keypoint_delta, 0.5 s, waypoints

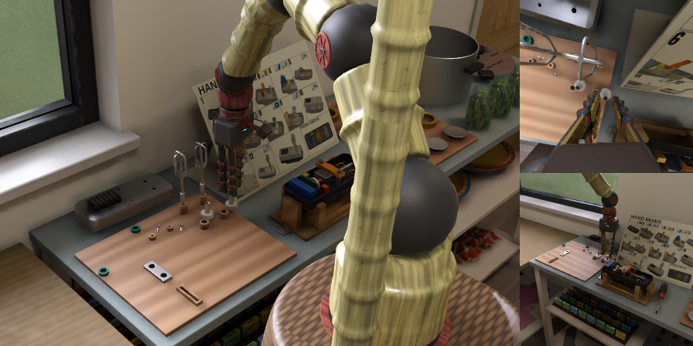R -21 945 1397, 0 100 0, 51 0 86, 25. Base. Camera 1038, 2 55 84, 100 -5 0

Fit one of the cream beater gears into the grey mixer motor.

R498529499499501497505500504 B500500500
